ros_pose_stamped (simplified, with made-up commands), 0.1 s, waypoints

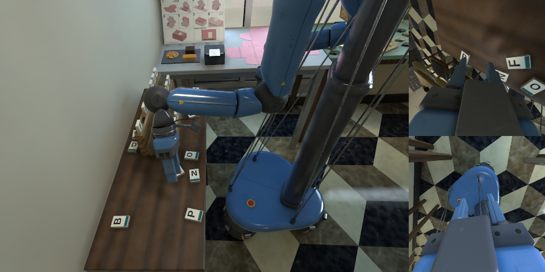R 186 -205 804, 7 1 -100, -48 -87 -4, 44. L 287 480 933, -32 42 -85, 31 -80 -51, 44. Base. Camera 26 763 1489, 32 -60 -73, -91 -42 -5
right_pose: {position: {x: 0.1860, y: -0.2047, z: 0.8043}, orientation: {x: -0.968, y: 0.250, z: -0.033, w: 0.014}}
right_gripper: {position: 0.0437}
left_pose: {position: {x: 0.2872, y: 0.4805, z: 0.9328}, orientation: {x: -0.942, y: -0.196, z: 0.119, w: 0.247}}
left_gripper: {position: 0.0437}
base: {forward: 0.0000, left: 0.0000, turn_left: 0.000}

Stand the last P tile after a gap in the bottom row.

right_pose: {position: {x: 0.1859, y: -0.2052, z: 0.8047}, orientation: {x: -0.967, y: 0.253, z: -0.036, w: 0.014}}
left_pose: {position: {x: 0.2645, y: 0.5027, z: 0.9246}, orientation: {x: -0.961, y: -0.170, z: 0.147, w: 0.164}}
base: {forward: 0.0001, left: -0.0002, turn_left: 0.000}
